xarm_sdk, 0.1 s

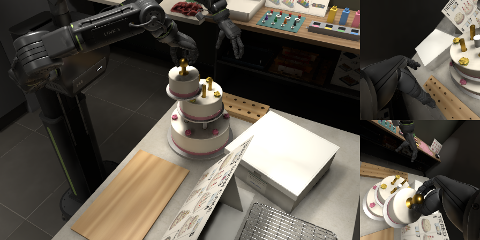R 549 -8 1300, 0 0 -100, 63 77 -1, 22, tips 13 23 104, 20 57 105, 5 57 104, -9 35 47, -18 35 43. L 589 268 1209, 0 0 -100, -96 27 0, 81, tips 12 11 103, 20 -89 104, 6 -90 105, -8 -34 56, -18 -33 50. Base. Camera 949 -733 1811, -37 64 -67, 88 48 -2
right.set_servo_cartesian([548.5, -7.7, 1299.5, -179.7, 0.0, 140.6])
right.set_gripper_position(229)
right.move_thumb(13.0, 22.8, 104.1)
right.move_index(19.6, 57.2, 105.0)
right.move_middle(5.2, 57.1, 104.5)
right.move_ring(-8.8, 35.2, 47.3)
right.move_little(-18.3, 34.8, 42.9)
left.set_servo_cartesian([588.8, 267.6, 1209.0, 180.0, 0.0, -105.9])
left.set_gripper_position(850)
left.move_thumb(12.5, 10.5, 103.2)
left.move_index(20.5, -89.0, 104.4)
left.move_middle(5.5, -89.7, 105.4)
left.move_ring(-8.3, -33.7, 55.5)
left.move_little(-18.2, -32.8, 49.6)
base.move(0.0, 0.0, 0.0)

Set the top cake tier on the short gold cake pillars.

right.set_servo_cartesian([555.6, 43.7, 1320.3, -180.1, 0.1, 140.3])
right.set_gripper_position(76)
right.move_thumb(14.5, 37.7, 99.9)
right.move_index(18.6, 50.1, 103.4)
right.move_middle(5.1, 51.2, 102.8)
right.move_ring(-9.0, 35.4, 47.1)
right.move_little(-17.8, 34.3, 43.3)
left.set_servo_cartesian([588.8, 267.6, 1208.9, 180.0, 0.0, -106.0])
left.move_thumb(12.5, 10.9, 102.8)
left.move_index(20.4, -88.7, 104.5)
left.move_middle(5.4, -89.3, 105.3)
left.move_ring(-8.3, -33.5, 55.1)
left.move_little(-17.9, -33.1, 49.3)
base.move(0.1, 0.1, 0.0)
